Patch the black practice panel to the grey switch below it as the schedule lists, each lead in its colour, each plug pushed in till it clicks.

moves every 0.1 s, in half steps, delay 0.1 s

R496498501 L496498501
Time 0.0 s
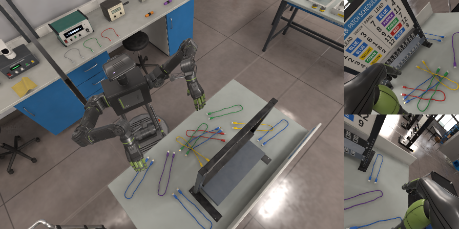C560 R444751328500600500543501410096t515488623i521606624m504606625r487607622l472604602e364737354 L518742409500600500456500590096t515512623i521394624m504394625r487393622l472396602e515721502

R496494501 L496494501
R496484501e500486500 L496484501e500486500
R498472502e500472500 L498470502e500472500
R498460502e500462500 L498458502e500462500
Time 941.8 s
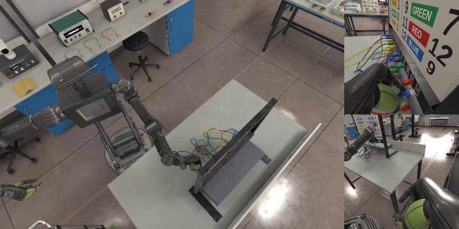C560 R304758298533577555586500448014t515526624i515568626m507543574r490541565l478539560e244737352 L524781316543577452426499433002t515465624i516442625m507455563r490457556l478458551e454777385

hold
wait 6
L502498500
L504498499
L507498497
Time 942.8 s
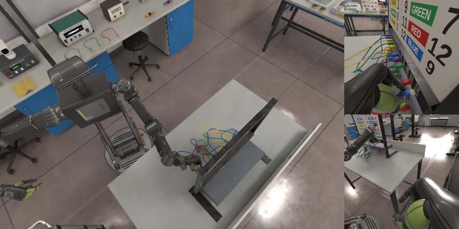C560 R304758298533577555586500448014t515526624i515568626m507543574r490541565l478539560e244737352 L525781316543577452426499433002t515465624i516442625m507455563r490457556l478458551e454777384

L507498497
hold
hold
hold
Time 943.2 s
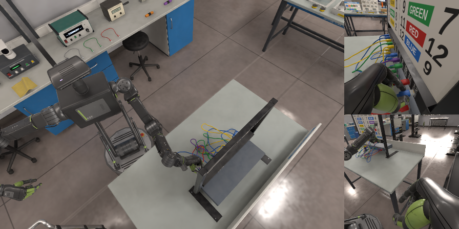C560 R304758298533577555586500448014t515526624i515568626m507543574r490541565l478539560e244737352 L525781315543577452426499433002t515465624i516442625m507455563r490457556l478458551e454776384

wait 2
L502498498
L505498495
L505498495
L505500495
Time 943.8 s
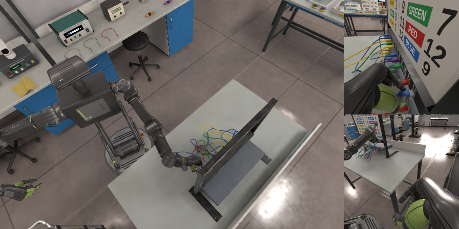C560 R304758298533577555586500448014t515526624i515568626m507543574r490541565l478539560e244737352 L525781314543577452426499433002t514465624i516442625m507455563r490457556l478458551e454775383

hold
hold
hold
hold
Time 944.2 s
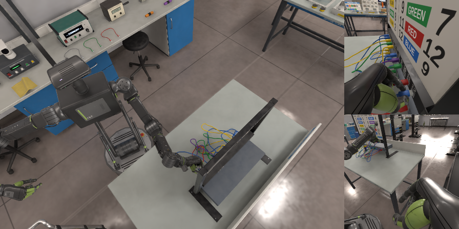C560 R304758298533577555586500448014t515526624i515568626m507543574r490541565l478539560e244736352 L526781314543577452426499432002t514465624i516442625m507455563r490457556l478458551e454775383

hold
L501498494t505478492i504520492
L502500488t506469485i506530485r499500500
L502500484t506467484i506532483
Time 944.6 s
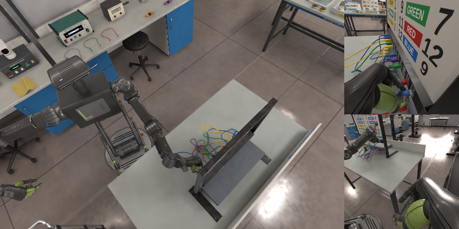C560 R304758299533577555586500448014t515526624i515568626m507543574r490541565l478539560e244737352 L526781314543577453427499432001t515464624i518441626m507455563r490457556l478458551e454774382

L503500482i504533482
L505502481t506469485i506533483
L508502477
L508502475
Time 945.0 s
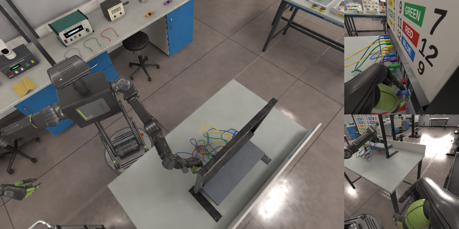C560 R304758299533577555586500448014t515526624i515568626m507543574r490541565l478539560e244736352 L526781312543577453427499432000t514462624i515440626m507455563r489457556l478458551e454772381

L508504475t505470485i507534482
L506504477
L505504479
hold
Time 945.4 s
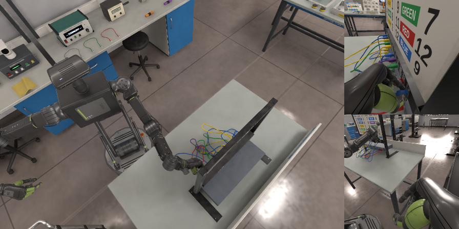C560 R304758299533577555586500448014t515526624i515568626m507543574r490541565l478539560e244736352 L527781311543577453427499431000t511461623i515439626m507455563r489457556l478458551e454771379

hold
L505504481
hold
L505504483
L504504488
L502502498
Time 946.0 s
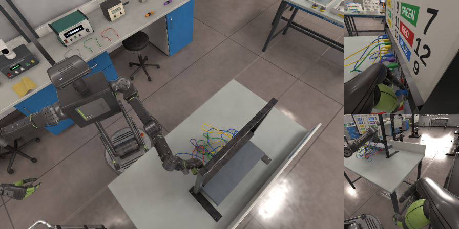C560 R304758299533577555586500448014t515526624i515568626m507543574r490541565l478539560e244736352 L527781311543577453427499431000t511460623i515438626m507455563r489457556l478458551e454771379

L501502504
L501502508
L501500508
L501500506
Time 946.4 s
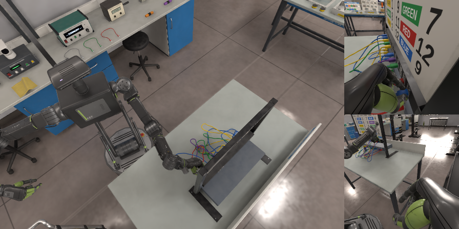C560 R304759298533577555586500448014t515526624i515568626m507543574r490541565l478539560e244736352 L526781312543577452426499433000t513461623i516439626m507455563r489457556l478458551e454773381

hold
Lt505471486i507534483
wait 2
L502500502
L504500503t503476490i505526489
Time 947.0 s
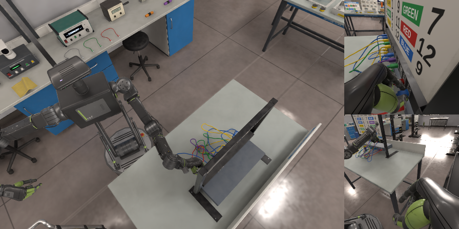C560 R304758298533577555586500448014t515526624i515568626m507543574r490541565l478539560e244737352 L527781312543577452426499433000t513462623i515440626m507455563r489457556l478458551e454773381

Lt501492497i501509497
L504500503t500501500i500499500
Lt501503500i500497500
Lt500504500i499495500
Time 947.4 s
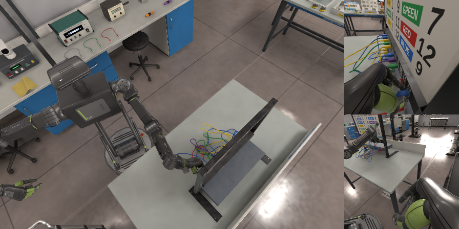C560 R304758298533577555586500448014t515526624i515568626m507543574r490541565l478539560e244737352 L527781312543577452426499433003t513465624i515439626m507455563r489457556l478458551e455773381

hold
Li499498500
Li500498500
hold
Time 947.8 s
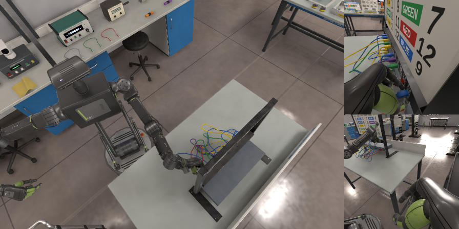C560 R304758298533577555586500448014t515526624i515568626m507543574r490541565l478539560e244737352 L527781312543577452426499433007t513468624i515437626m507455563r489457556l478458551e455773381

hold
Li499498500
hold
Li499497501
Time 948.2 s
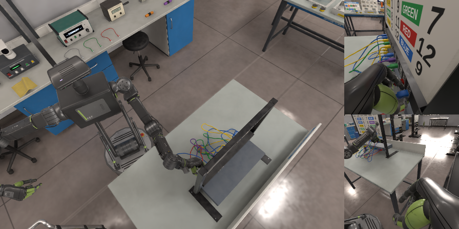C560 R304758298533577555586500448014t515526624i515568626m507543574r490541565l478539560e244737352 L527781312543577452426499433007t513468624i515436625m507455563r489457556l478458551e455773381

hold
hold
L499494504
L499490508t501501500i500497500m500500501e508498503
L492480515t502505500i500495499m500499503r500500503l500500503
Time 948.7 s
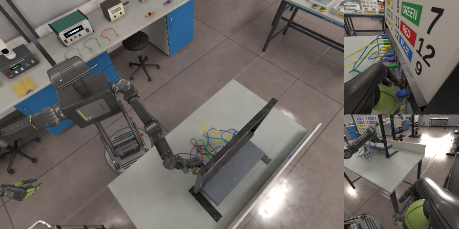C560 R304758298533577555586500448014t515526624i515568626m507543574r490541565l478539560e244737352 L527780312543577452426499433008t513468624i515434626m507455563r489457556l478458551e455773382

L482468524i500498499m499500505r500502506l501502505
L468460538t501505501m499501505r501504505l501503506
L454458552500500498500i500501500r500502505l500502503
L447460559m500502505r500499503l500500502
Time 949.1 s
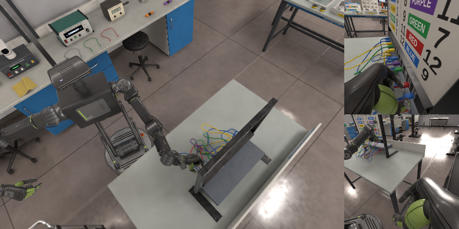C560 R305758298533577555586500448014t515526624i515568626m507543574r490541565l478539560e244737352 L522774318543576452426499433015t514473624i515431625m506456568r490460562l478460556e455778385

L444464560i500502500r500499503l500500502
L454472550t501500500r500500502
L471480534m500500502
L485490520m500499502r500501501l501500501
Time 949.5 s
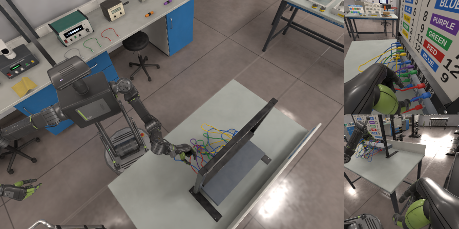C560 R304758298533577555586500448014t515526624i515568626m507543574r490541565l478539560e244737352 L511767329544576452426500433014t515474624i515432625m506458572r490459565l478460559e453782389

L495496509
L499498504r500500501e506496501
hold
hold
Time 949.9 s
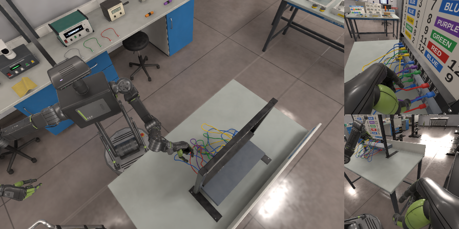C560 R304758298533577555586500448014t515526624i515568626m507543574r490541565l478539560e244737352 L510766330543576452426500433014t515474624i515433625m506457574r490460566l479460559e453782390

L501498504t500501500i500499500
L496496512500504500500t500513500i500487500
L491494521500512500500
L484488536500522500500
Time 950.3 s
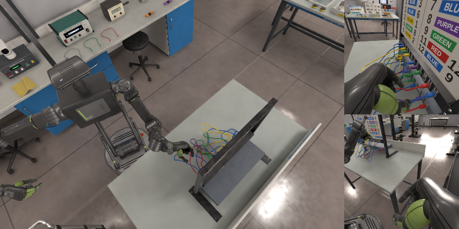C560 R304758298533577555586500448014t515526624i515568626m507543574r490541565l478539560e244737352 L509766331542576451424500435023t515480625i515426626m506457574r490460566l479460559e454784391

L478484551500530500500e489532533
L473484559500536500500e487534534
L471484560500538500500e500526542
L473482561502538500500
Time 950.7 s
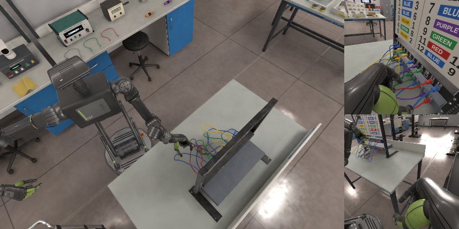C560 R304758298533577555586500448014t515526624i515568626m507543574r490541565l478539560e244737352 L503763341530576443411500454034t515487624i515420625m506457574r490460566l479460559e453790400

L473482559502536500500
L473484559500536502500
L473482559500536502500e466512485
L478480553500532500500e407498403
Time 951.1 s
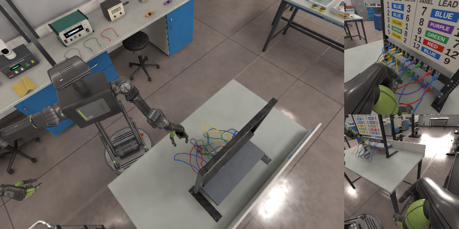C560 R305758298533577555586500448014t515526624i515568626m507543574r490541565l478539560e244737352 L496759354513576437402500480034t515487624i515420625m506457574r490460566l479460559e451793404

L479486545500528500500e374460343
L480494537502524502500e388424345
L484496528504518503500e425414383
L491498519504512501500e456434429
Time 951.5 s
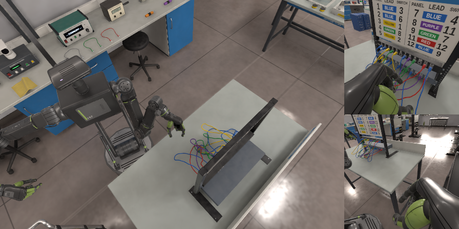C560 R304759298533577555586500448014t515526624i515568626m507543574r490541565l478539560e244736352 L491756362499576435400500501034t515487624i515420625m506457574r490460566l479460559e430781375

Le480468469
hold
hold
hold
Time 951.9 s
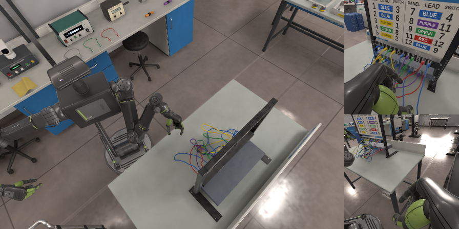C560 R305758298533577555586500448014t515526624i515568626m507543574r490541565l478539560e244737352 L490756364497577436400500505034t515487624i515420625m506457574r490460566l479460559e427777372

hold
hold
L500500502
hold
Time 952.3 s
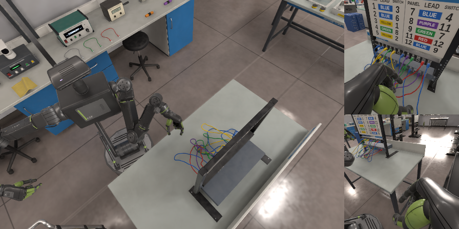C560 R304758298533577555586500448014t515526624i515568626m507543574r490541565l478539560e244737352 L490756364497577436400500505034t515487624i515420625m506457574r490460566l479460559e427777372

hold
hold
hold
L502498502
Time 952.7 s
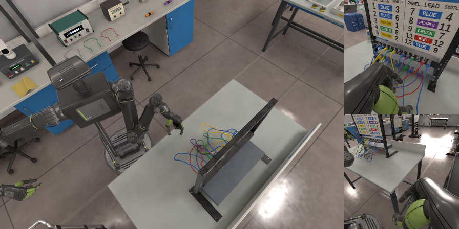C560 R304758298533577555586500448014t515526624i515568626m507543574r490541565l478539560e244737352 L490756364497577436400500505034t515487624i515420625m506457574r490460566l479460559e427777372

hold
hold
hold
hold
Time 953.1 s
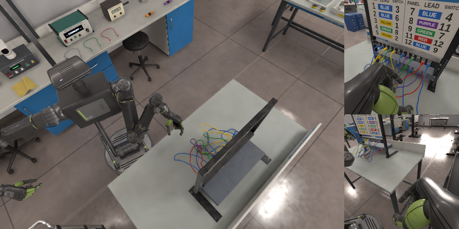C560 R304758298533577555586500448014t515526624i515568626m507543574r490541565l478539560e244737352 L490756364497577436400500505034t515487624i515420625m506457574r490460566l479460559e427777372

done
